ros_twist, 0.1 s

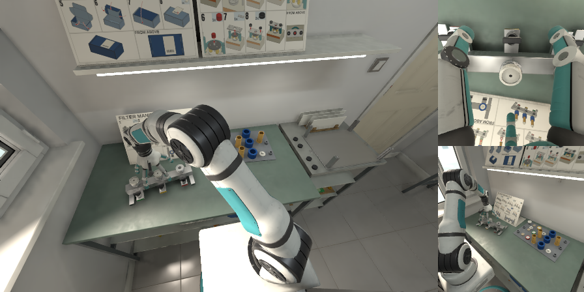R 500 413 132, 0 0 -100, 66 75 0, 158, tips 0 -90 147, 86 -28 147, 53 73 147, -53 72 146, -85 -28 147. Base. Camera 19 176 817, 65 -12 -75, -18 -98 0

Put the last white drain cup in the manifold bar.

twist: {linear: {x: 0.049, y: -0.069, z: 0.040}, angular: {x: 0.00, y: 0.00, z: -0.17}}
gripper: {position: 0.149}
thumb: {thumb_x: 0.000, thumb_y: 0.029, thumb_z: -0.001}
index: {index_x: -0.030, index_y: 0.010, index_z: 0.000}
middle: {middle_x: -0.020, middle_y: -0.029, middle_z: 0.000}
ring: {ring_x: 0.019, ring_y: -0.029, ring_z: 0.000}
little: {little_x: 0.026, little_y: 0.007, little_z: -0.002}
cmd_vel: {linear: {x: 0.000, y: 0.000}, angular: {z: 0.00}}
